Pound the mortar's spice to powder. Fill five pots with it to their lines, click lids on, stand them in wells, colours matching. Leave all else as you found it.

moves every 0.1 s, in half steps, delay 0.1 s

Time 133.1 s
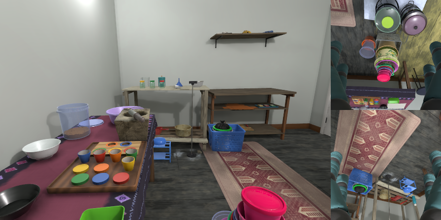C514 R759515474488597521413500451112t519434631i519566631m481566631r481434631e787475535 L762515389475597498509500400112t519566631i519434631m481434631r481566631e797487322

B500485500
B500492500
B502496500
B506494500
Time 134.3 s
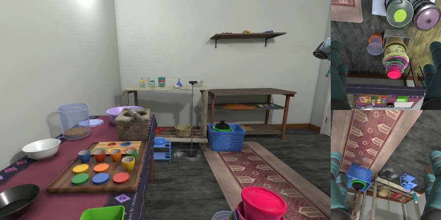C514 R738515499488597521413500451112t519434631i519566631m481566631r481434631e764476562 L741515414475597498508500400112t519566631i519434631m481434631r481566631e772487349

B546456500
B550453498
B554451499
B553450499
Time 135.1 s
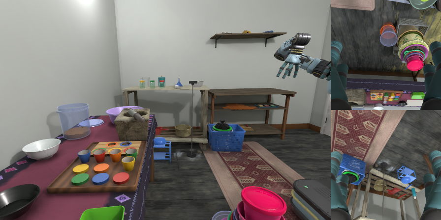C514 R694515538488597522412500452112t519434631i519566631m481566631r481434631e721477604 L696515453475597498508500400112t519566631i519434631m481434631r481566631e726486391

B547452498
B546455499
B544456500
B540459499
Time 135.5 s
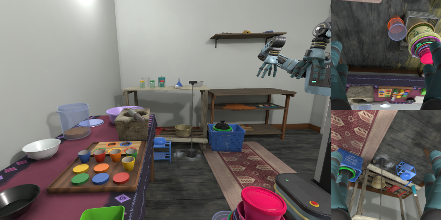C514 R672515560488597521412500452112t519434631i519566631m481566631r481434631e700476622 L675515475476597498508499400112t519566631i519434631m481434631r481566631e707487408

B536465499
B532470499
B527475499
B522479499
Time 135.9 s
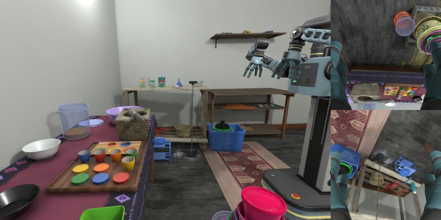C514 R658515573488597521412500452112t519434631i519566631m481566631r481434631e685475634 L660515488475597498507500400112t519566631i519434631m481434631r481566631e693487421

B517484500
B512489500
B506494500
B503498500
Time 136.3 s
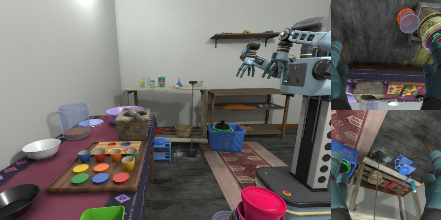C514 R651515580488597521412500452112t519434631i519566631m481566631r481434631e680475640 L653515495475597498507500400112t519566631i519434631m481434631r481566631e687487426

B506500500
B513500500
B521499500
B529499500
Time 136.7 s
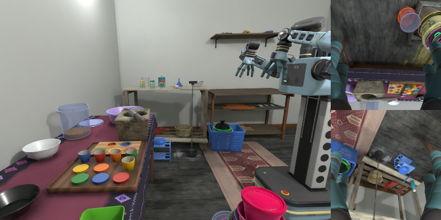C514 R648515579488597522412499452112t519434631i519566631m481566631r481434631e674476640 L650515494475597498507500400112t519566631i519434631m481434631r481566631e682487426

B535498500
B541498500
B546498500
B550498500
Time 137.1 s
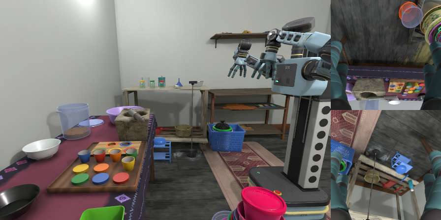C514 R631515580488597521412500452112t519434631i519566631m481566631r481434631e657476640 L633515495475597498507500400112t519566631i519434631m481434631r481566631e665487427

B553497500
B556497500
B559497500
B560497500
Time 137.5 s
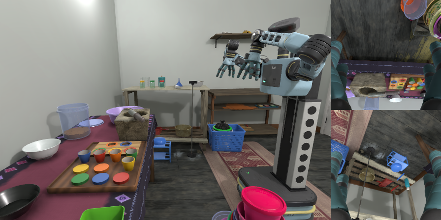C514 R608515581488597521412500452112t519434631i519566631m481566631r481434631e633476641 L610515496475597498507500400112t519566631i519434631m481434631r481566631e641487427

B560497500
B559497500
B558498500
B556498500
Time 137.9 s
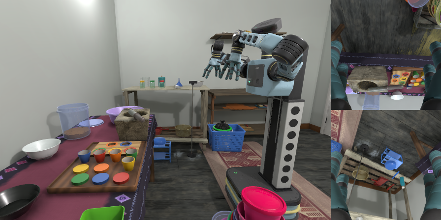C514 R582515581488597521412500452112t519434631i519566631m481566631r481434631e608476641 L584515496475597498507500400112t519566631i519434631m481434631r481566631e615487428

B552498499
B548497500
B543497500
B537498500
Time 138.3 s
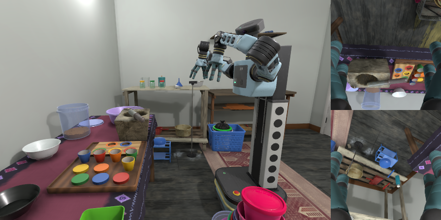C514 R558516582489597521412501452112t519434631i519566631m481566631r481434631e587475642 L559516497476597498507500400112t519566631i519434631m481434631r481566631e595487428

B531499500
B524499500
B518499500
B511499500
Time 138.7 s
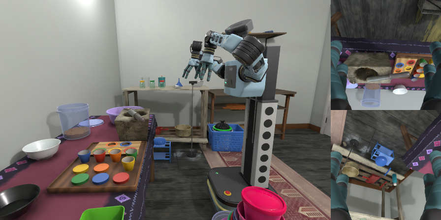C514 R548515582488597522412500452112t519434631i519566631m481566631r481434631e577475643 L550515497475597498507500400112t519566631i519434631m481434631r481566631e584487428

hold
hold
hold
hold
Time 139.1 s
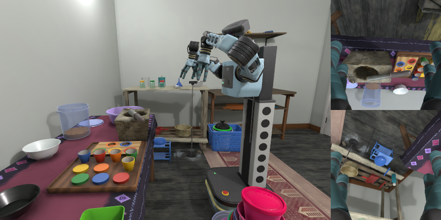C514 R546515582488597522412500452112t519434631i519566631m481566631r481434631e576475643 L548515497475597498507500400112t519566631i519434631m481434631r481566631e583487429

hold
hold
hold
hold
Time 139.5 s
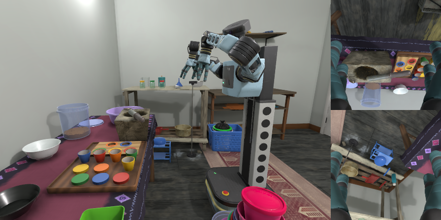C514 R546515582488597522412500452112t519434631i519566631m481566631r481434631e576475643 L547515497476597498507500400112t519566631i519434631m481434631r481566631e583487429

hold
hold
hold
R503502501 L502502499 B501500500
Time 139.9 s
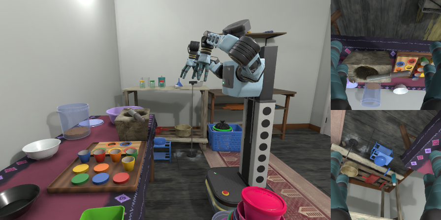C514 R546515582488597522412500452112t519434631i519566631m481566631r481434631e576475643 L548515497475597498507500400112t519566631i519434631m481434631r481566631e583487429

B506500503
B515501507
B525502512
B534502516
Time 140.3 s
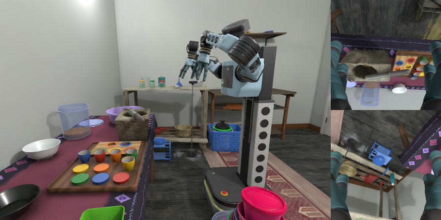C514 R540515580487597521413499451112t519434631i519566631m481566631r481434631e568475641 L543515495475597498509500400112t519566631i519434631m481434631r481566631e579487427

B542502519
L503502501 B548503521
B552504524
B554504525
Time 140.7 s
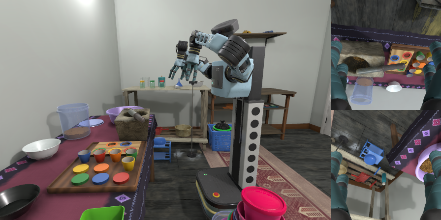C514 R517515572486597520416500445112t519434631i519566631m481566631r481434631e542475635 L526515487476597496515500401112t519566631i519434631m481434631r481566631e567487422

B555504526
B554504525
B551504524
B546503521
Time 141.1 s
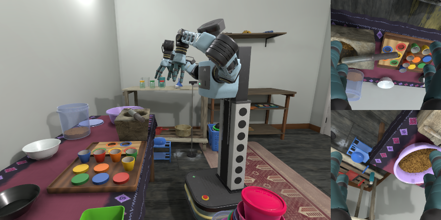C514 R493515562485597519421499439112t519434631i519566631m481566631r481434631e512475625 L508515478476597494523500403112t519566631i519434631m481434631r481566631e553487414

B541502519
B534502516
B526502512
B516501507
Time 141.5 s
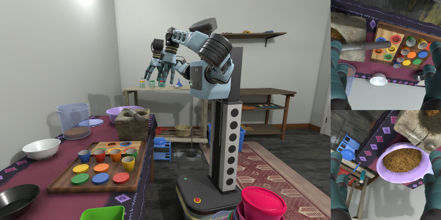C514 R476515551484597519424500435112t519434631i519566631m481566631r481434631e493475617 L496516468476597494527500404112t519566631i519434631m481434631r481566631e543487409

hold
hold
hold
hold
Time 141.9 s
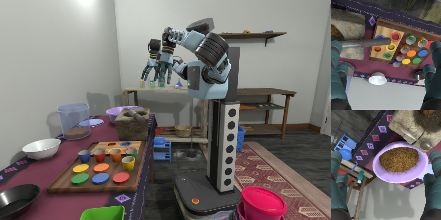C514 R476515552484597518424499435112t519434631i519566631m481566631r481434631e491475616 L495515469476597493528500404112t519566631i519434631m481434631r481566631e542487409

hold
hold
hold
hold
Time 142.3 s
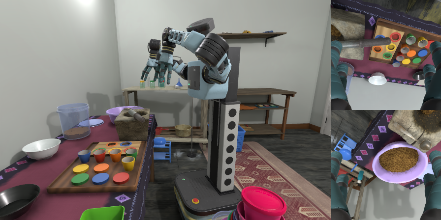C514 R475516551484597519424500435112t519434631i519566631m481566631r481434631e491475616 L494516468476597493528500404112t519566631i519434631m481434631r481566631e542487409

R500506479497502499500t500506500i500494500m500494500r500506500e496490482 L496502480497516497500
R492516456495504497500t500512500i500488500m500488500r500512500e493480466 L482504457496530493500
R485524435494508496500t500512500e485480448 L474506439494542489500
R484528423492508496500t500511500i500489500m500489500r500511500e478486440 L472506433494546487500
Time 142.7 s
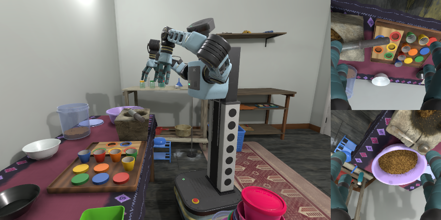C514 R474518546486598517423500437096t519444631i519557632m481557632r481443632e490473612 L492516463479598495515498401112t519566631i519434631m481434631r481566631e544490407

R484530419492508496500t500511500i500489500m500489500r500511500 L475508435494548487500
R484530417491508497500t500511500i500489500m500489500r500511500 L475506435492548488500
R484530417491510497500t500510500i500489500m500489500r500511500 L473508437492548488500
R484530417490510495500t500503500i500495500m500495500r500505500 L473506435493548490500
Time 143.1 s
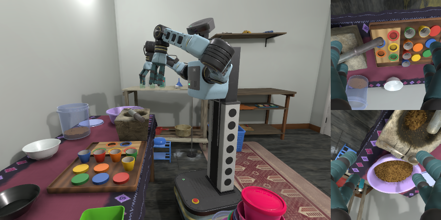C514 R471522532489598514419500441072t519457631i519545632m481545632r481455632e485473600 L488517452485599496487494401112t519566631i519434631m481434631r481566631e546493405

R484532417490510495500t500514499i500479498m500479498r500522498 L473506435493546490500
R484532417490508495500t500503500i500495500m500495500r500505500 L473506435493546490500
R484530417491508497500t500516497i500477496m500477496r500523496e484514432 L473506437492548488500
R484530417489508497500t500495500i500506500m500506500r500493500e488514430 L473506437492548488500
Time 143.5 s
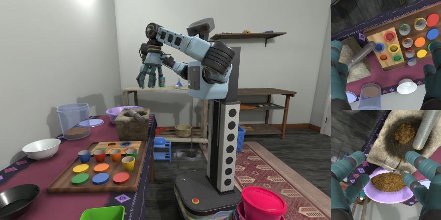C514 R468528518493599510416500445051t519465631i519532631m481533631r481468631e482475588 L483519441491599496461493408112t519566631i519434631m481434631r481566631e546495405

R484530417489508497500e488522430 L474506439492548488500
R484532417489510497500e486532431 L473508437490548489500e491494505
R484532417490510495500i500507500m500507500e489534428 L474508439491548490500e494486506
R484532417490510495500 L473506437493548490500
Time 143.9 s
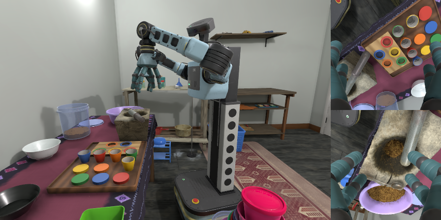C514 R465533504496600506414499450062t519460631i519538631m481538631r481461631e480479577 L478520430497600494437493423112t519566631i519434631m481434631r481566631e545495405

R484530419490508495500 L473504437493548490500
R484530419491508497500 L473504437492548488500e485482511
R482530418491508497500 L474504439490548489500
R482530419491510497500 L474504439491548490500
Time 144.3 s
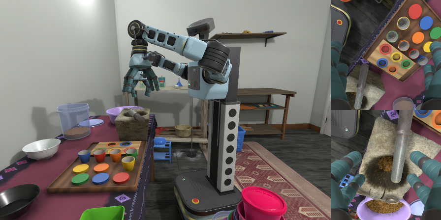C514 R462538490500600501411500454063t519460631i519540631m481540631r481460631e480484564 L474521419502600491418496443112t519566631i519434631m481434631r481566631e543493407

R486528425491508497500 L473504437493548490500
R489526432491508497500 L475506441493544490500
R492518454 L483504459493532492500
L491500480
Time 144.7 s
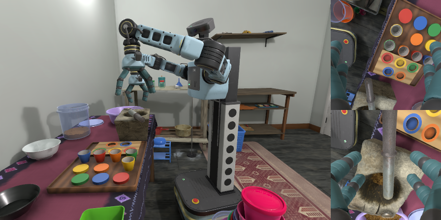C514 R460543478502600497409501458063t519460631i519540631m481540631r481460631e483490553 L470522409505599487406500465112t519566631i519434631m481434631r481566631e540492409

hold
R503498501
L501498504
hold
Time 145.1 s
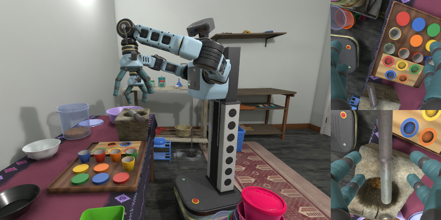C514 R460543477502600496409500459063t519460631i519540631m481540631r481460631e483490552 L469522408505599486405500468112t519566631i519434631m481434631r481566631e539492409

hold
hold
L502498506
hold
hold
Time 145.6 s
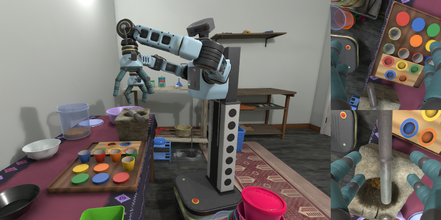C514 R460543477502600496409500459063t519460631i519540631m481540631r481460631e483490552 L469522408505599485405500468112t519566631i519434631m481434631r481566631e539492409

hold
R510534486
R520570470e509534470
R525604460e514548458 L501498502
